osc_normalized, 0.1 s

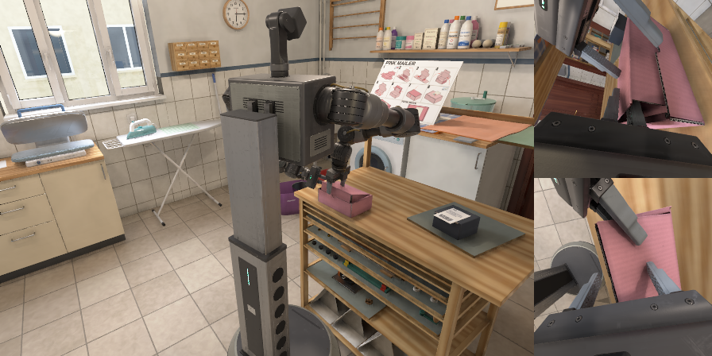R 386 -28 954, 19 22 -96, 97 -21 15, 80. L 428 22 947, 36 -89 -26, -27 17 -95, 13. Base. Camera -793 -772 1609, 64 66 -40, 70 -71 -6

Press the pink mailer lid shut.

[0.000, 0.000, 0.000, 0.000, 0.000, 0.000, -0.45, -0.030, 0.076, 0.029, 0.000, 0.000, 0.000, 0.76, 0.000, 0.000, 0.000]
